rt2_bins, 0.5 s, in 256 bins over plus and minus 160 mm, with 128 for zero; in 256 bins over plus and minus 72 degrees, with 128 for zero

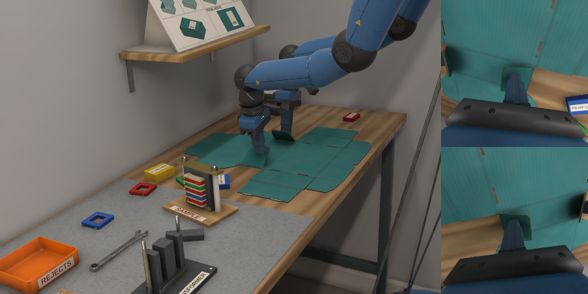R 523 -87 46, 0 22 -98, 0 98 22, 0. L 523 88 46, 0 -22 -98, 0 98 -22, 0. Base. Camera -143 1323 595, 51 -78 -36, -85 -52 -7

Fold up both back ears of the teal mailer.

0 128 131 121 133 128 129 254 128 125 121 123 128 128 255 128 128 128
